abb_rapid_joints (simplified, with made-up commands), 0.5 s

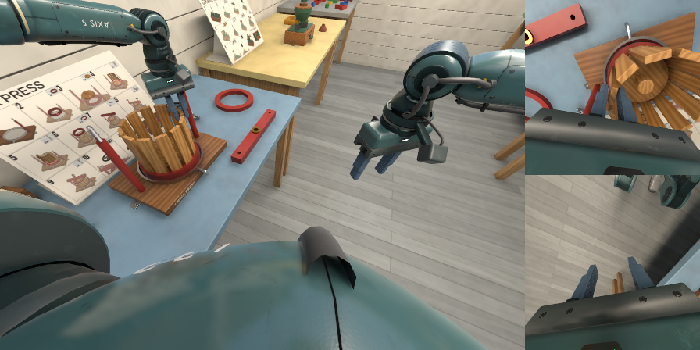R joints 107 39 -105 108 -78 82 -142, 429 -140 898, 0 1 -100, -49 87 1, 54. L joints -58 133 43 78 -64 74 -113, 528 376 893, 0 0 -100, -76 65 0, 18. Torso joints 297. Base. Head 14 51. Camera 103 19 1220, 61 16 -77, 25 -97 0
T_ROB_R: MoveAbsJ [107.0,38.8,-104.7,108.1,-78.4,82.0,-142.3], v10, fine, tool0;
T_ROB_R: g_MoveTo 54.2;
T_ROB_L: MoveAbsJ [-58.2,132.9,42.6,77.6,-63.5,73.8,-112.7], v10, fine, tool0;
T_ROB_L: g_MoveTo 17.7;
Set_torso [297.2];
Set_base [0.0,0.0,0.0];
Set_head [14.3,50.7];

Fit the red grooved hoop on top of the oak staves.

T_ROB_R: MoveAbsJ [108.8,54.3,-105.5,122.6,-80.7,83.9,-142.8], v200, fine, tool0;
T_ROB_L: MoveAbsJ [-51.2,132.9,42.9,78.5,-61.6,80.3,-112.7], v150, fine, tool0;
T_ROB_L: g_MoveTo 25.9;
Set_base [-0.1,0.0,0.0];
Set_head [14.2,50.7];
